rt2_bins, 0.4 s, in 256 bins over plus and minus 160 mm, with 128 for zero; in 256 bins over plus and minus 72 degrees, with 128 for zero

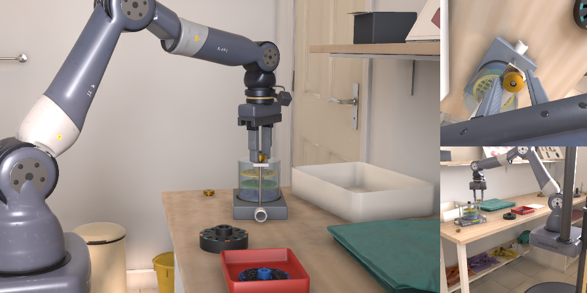R 570 173 149, 1 0 -100, -79 -62 -1, 37. Camera 162 -1097 391, 24 96 -16, 97 -24 0

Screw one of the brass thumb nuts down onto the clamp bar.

0 128 128 128 127 128 219 169
